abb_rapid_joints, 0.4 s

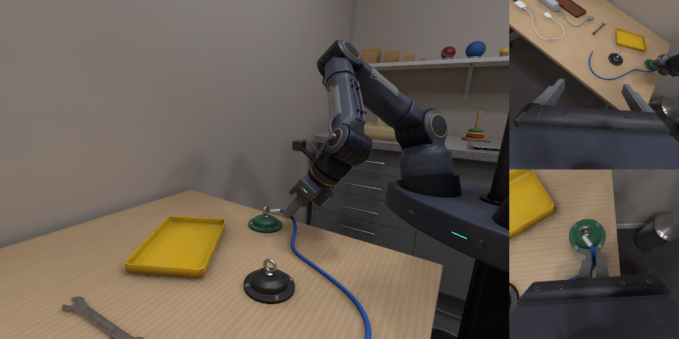R joints -7 57 26 97 -86 76 -49, 520 -111 850, 34 -48 -81, -77 -63 5, 7. L joints 31 -4 -7 121 52 41 84, 420 339 1024, 70 -35 -62, -34 -93 15, 110. Torso joints 484. Camera 790 493 1118, -27 -93 -24, -96 28 2
T_ROB_R: MoveAbsJ [-6.7,57.1,26.4,97.5,-85.5,75.8,-49.4], vmax, fine, tool0;
T_ROB_R: g_MoveTo 6.7;
T_ROB_L: MoveAbsJ [30.9,-3.6,-6.9,120.7,51.6,41.4,84.3], vmax, fine, tool0;
T_ROB_L: g_MoveTo 110.0;
Set_torso [484.0];

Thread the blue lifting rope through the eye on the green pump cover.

T_ROB_R: MoveAbsJ [-5.0,56.7,25.5,96.4,-86.2,74.3,-51.6], vmax, fine, tool0;
T_ROB_R: g_MoveTo 0.0;
